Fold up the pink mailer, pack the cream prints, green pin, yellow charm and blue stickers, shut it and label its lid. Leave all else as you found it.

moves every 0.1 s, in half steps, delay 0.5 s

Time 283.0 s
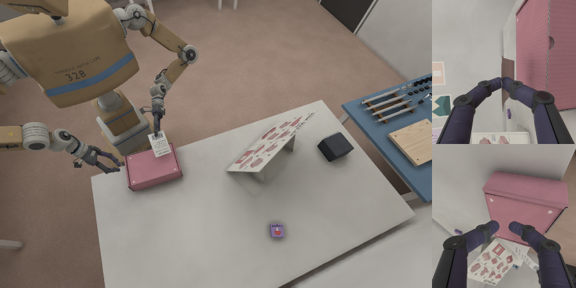C561 R400720342558581491472531591012t500485646i500514647e309644330 L434720382505519402492598519000t500503645i500493646e467693493

R554506504480480500500 L487508483
R540508505486486499500 L496504496
R522506504492492499500 L498502502
hold
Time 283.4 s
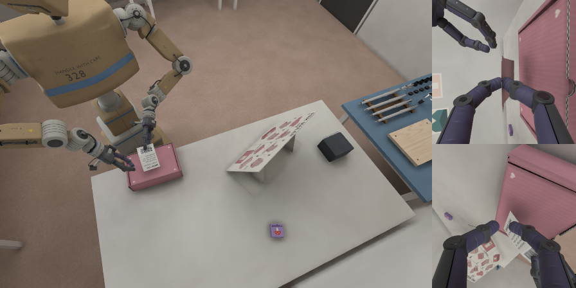C561 R417718341559580489454545577012t500485646i500514647e324642332 L424723366500519402493598519000t500503645i500493646e461698477

hold
hold
hold
L500514504508500503500
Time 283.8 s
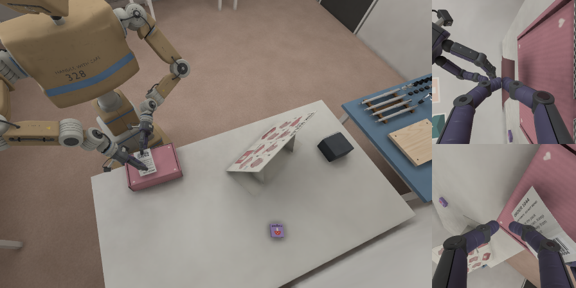C561 R428719342560579488444553564012t500485646i500514647e336642337 L421724362499520402493598520000t500503645i500493646e458699472

R500504502 L499528508514500505500
R500520502 L499530508515500507500
R500538502 L499528508515500507500e510488495
R500546500 L500516504510500503500
R500548500
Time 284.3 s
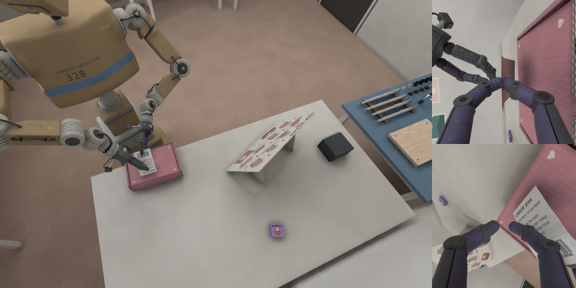C561 R428719341560579487444553563012t500485646i500514647e337642337 L421724362499520402493598520000t500503645i500493646e458699472

R500548502 L498502502502500500500
R500546502e509524507
R500538502
R500530502
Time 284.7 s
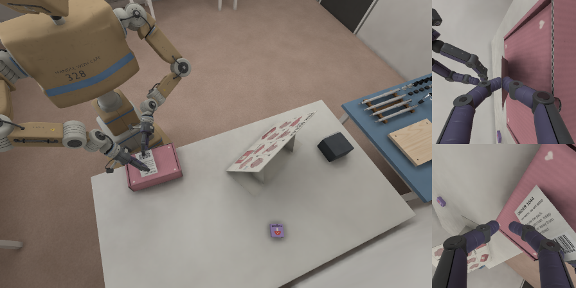C561 R429723342560579487444553563012t500485646i500514647e338645337 L421730363498530405489595530000t500503645i500493646e460698472

R498520500
Ri500506503
R496510500i500509504
Ri500511505
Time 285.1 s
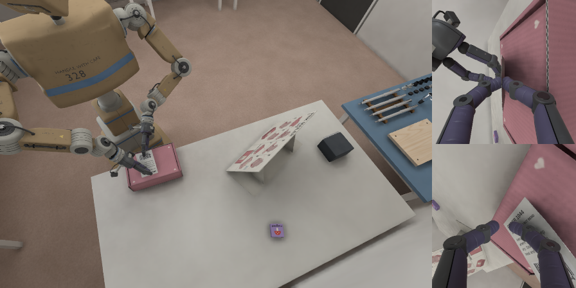C561 R429733341560579487444553563012t500485646i500514647e339651339 L422731364498532405488594532000t500503645i500493646e460697472

Ri500513505 Lt500486492i500524486
Ri500515506 L498498502t500495498i500509496
Ri500516506 L498496502t500501500i500499500
Ri500518506 L498496500t500503500i500497500
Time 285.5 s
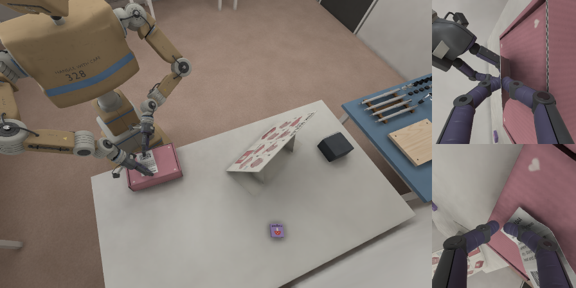C561 R429736342560579487444553563004t500485646i500507643e340653339 L422731363498533405488594533000t500503645i500493646e460697471

Ri500519506 L498496500t500505500i500495500
Ri500521507 L498496500t500512500i500490500
Ri500522507 L498496500t500513500i500494500
Ri500523507 L500498500t500511499
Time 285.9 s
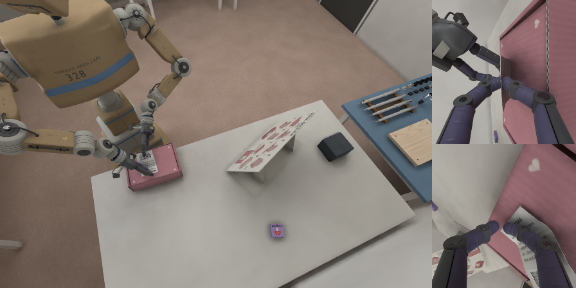C561 R429736342561579487444553563004t500485646i500506643e340654339 L422731363498533405488594533000t500504645i500493646e460697471

Ri500524506 L500498500t500507500
R496514502i500525506
R496514502i500526506 L500500500
Ri500526506 Lt500499500
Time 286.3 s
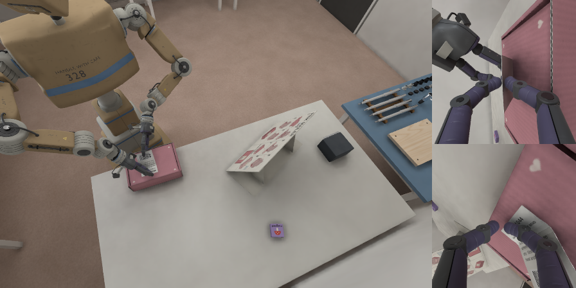C561 R429736342561578487444554563006t500485646i500508644e340653339 L422730363498533405488594533006t500510646i500488646e460697471

Ri500527506 Lt500498500
Ri500528506 Lt500497500
Ri500529506 Lt500497501
Ri500530506 Lt500497501
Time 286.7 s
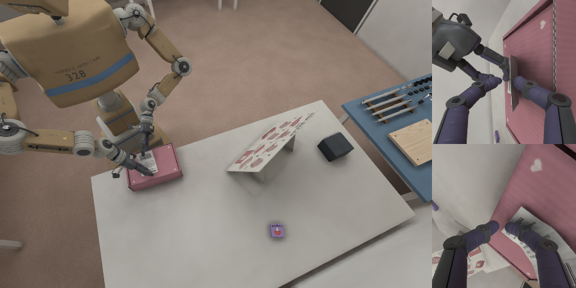C561 R430736341561578487444554563007t500485646i500509645e340653339 L422729363498533405489594533021t500521645i500484646e461697471

hold
Ri500531506 L498502504t500498500
Ri500532506 L495500512
L492498519
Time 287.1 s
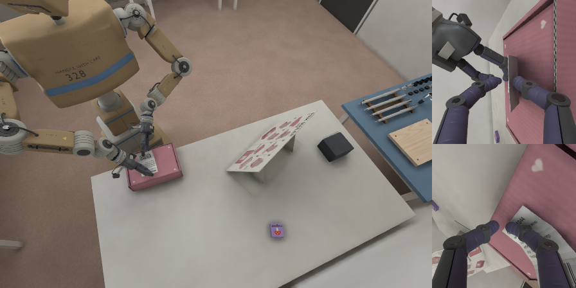C561 R430736341561578487444554563008t500485646i500510645e340653339 L422729363498532405488594533019t500520646i500484646e461696471

Ri500533506 L490496525
L490496525
Ri500533506 L490498525
Ri500534506 L492498525500502498500
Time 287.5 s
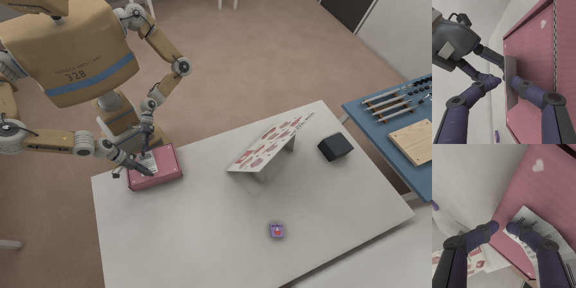C561 R430736341561578487444554563008t500485646i500510645e340653339 L422729363498532405489594532016t500517646i500484646e461697471

Ri500535506 L504496528503510488500
R494514504 L520496530506516476500
R494498504i500535506 L525498532508520471500
R493482507i500535505 L525498534508522471500e547448520
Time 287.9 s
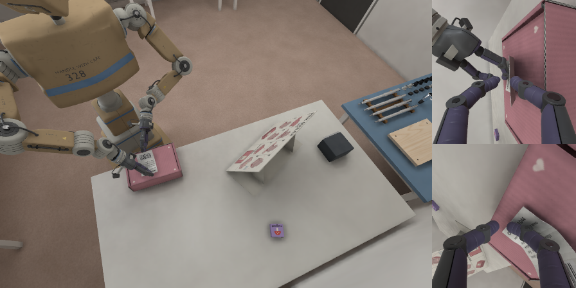C561 R430735341561578487444554563009t500485646i500511645e340653339 L420728368498533405489594533016t500516646i500484646e461697474

R483482533i500531504 L525498534508524471500
R478496554i500521502 L525498532508522471500
R483522539i500512501 L525498532508522473500
R493540513i500506500 L525498534510522471500
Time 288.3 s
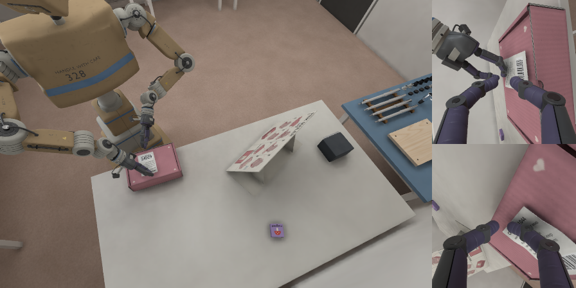C561 R430735341561578487445554563010t500485646i500512646e340653339 L421727374495535406499594535016t500516646i500484646e465695479

R498538502i500506501 L525498534510522471500
R498526498i500509502 L528500530508522473500
R498504496i500511503 L528500530508522473500
R498488498i500511504 L525498532508522471500
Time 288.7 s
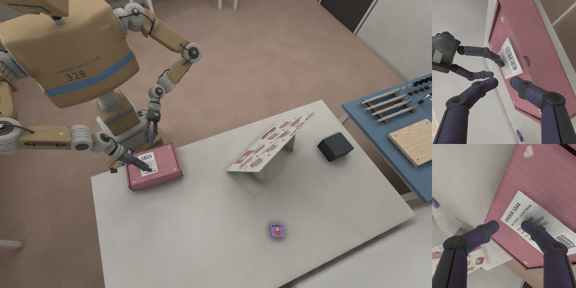C561 R427731347561578487444554563031t500485646i500533651e339650338 L427727381489542410526589538016t500516646i500484646e474684484

R488486527i500508503 L525496532508522471500
R477494556i500503501 L523496534510524471500
R483516541i500493498 L525498532510522473500
R493536511i500488496e507518507 L527498532508522473500e509460517
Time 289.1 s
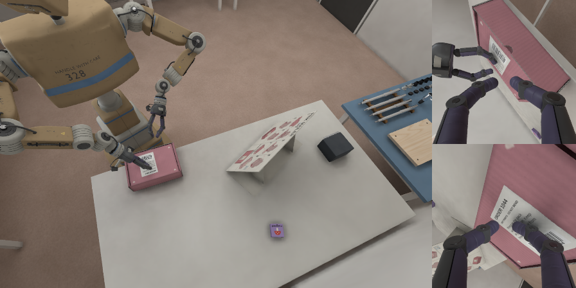C561 R427734349560579488444553564017t500485646i500519647e339652339 L433726388485551415550578538016t500516646i500484646e480674489

R498530498i500489497 L525498532508522471500
R498514496i500497499 L525498532508522471500
R500492496 L527498532510522471500
R498474500i500504502 L527498532510522473500
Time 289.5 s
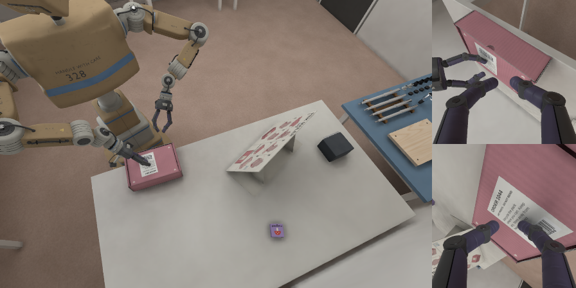C561 R425732354560579487444553563026t500485646i500528651e339651338 L439726395483559421572562531016t500516646i500484646e483666494

R488474527 L527498532508522473500
R478492552 L525498532508522471500
R485518537 L525498534510522471500
R495538510 L527498532510522473500
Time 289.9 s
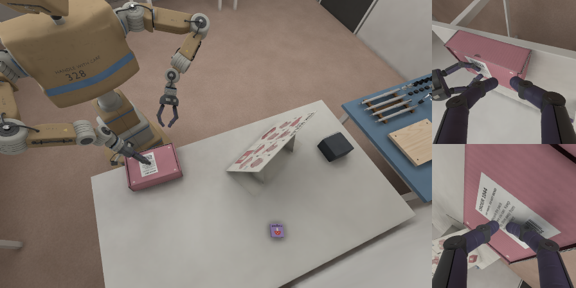C561 R424736356560579487444553563008t500485646i500510645e340653339 L445725403485567428588543521016t500516646i500484646e484658498

R500530498 L526498530508522475500
L524498528508520475500
Ri500506502 L515500517505512484500
Ri500508503 L504500504
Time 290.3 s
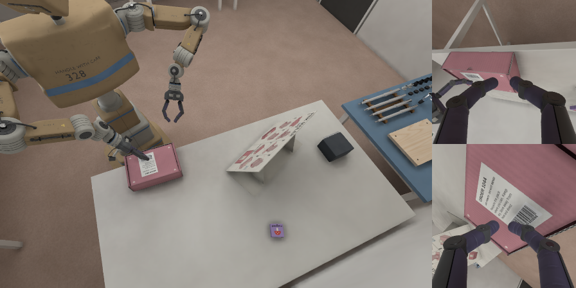C561 R422732361561579487444554563011t500485646i500513647e340651339 L452724410488575434597522508016t500516646i500484646e484653502

Ri500509503
Ri500510504
Ri500511504
Ri500512505
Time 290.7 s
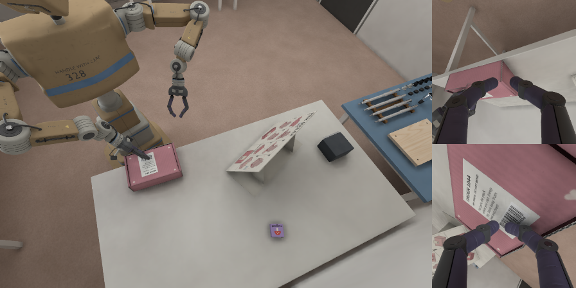C561 R422737362560579487444553563006t500485646i500508644e341655340 L458724417494580441600502492016t500516646i500484646e484650506

Ri500513505 L496500500
Ri500514505 L496500498
Ri500514505
Ri500515505
Ri500516505
Ri500517505
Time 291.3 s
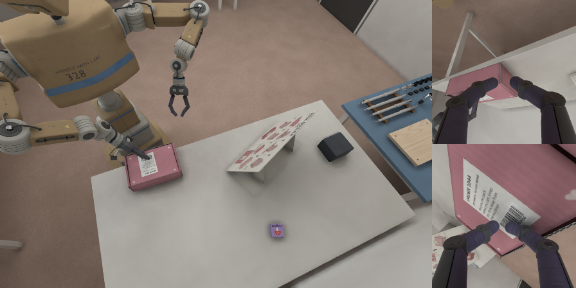C561 R422736362561579487444553563007t500485646i500509645e341655340 L459724417494581441600500491016t500516646i500484646e484649506

R496502500t500488500i500531504 Lt500512500i500488500
R496492500t500477500i500547500 Lt500522500i500478500
R496482502t500478500i500550498
R496480504t500487500i500546496
R484482499504506500500i500536495
R463486489512514499500
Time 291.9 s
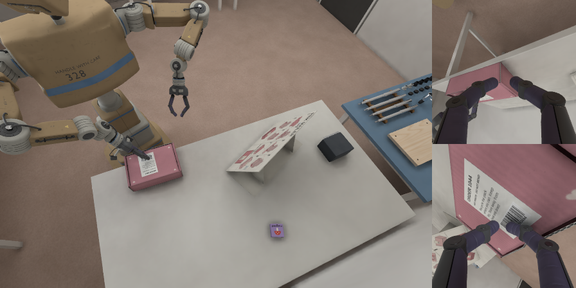C561 R422736362561578487444554563009t500485646i500511645e341654340 L458723417494581441600500491016t500516646i500484646e484649506

R443490481518520499500i500513498e450490474
R436492479522524498500i500503500e438494473
R436492479522526498500i500489503e436494475
R436494479522526498500i500477504
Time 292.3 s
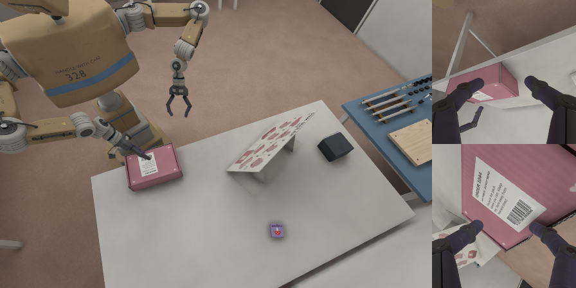C561 R422731362561578487445553564070t500462646i500549645e340651339 L458723417494581441600500491058t500538646i500463647e484649506

R434494477522524498500i500477503
R434496477522524498500i500483502
R434496479522526500500
R436494479522524500500i500496500 L498502502
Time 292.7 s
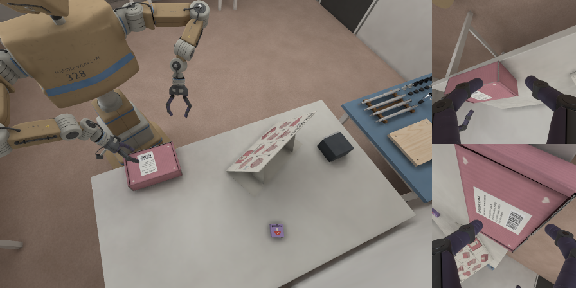C561 R410729358560579488457544579086t500462646i500565643e330650334 L458723417494581441600500491059t500538646i500462647e484649506

R438494479522524498500
R434494479522526498500
R436492479522524500500
R436492477522524498500
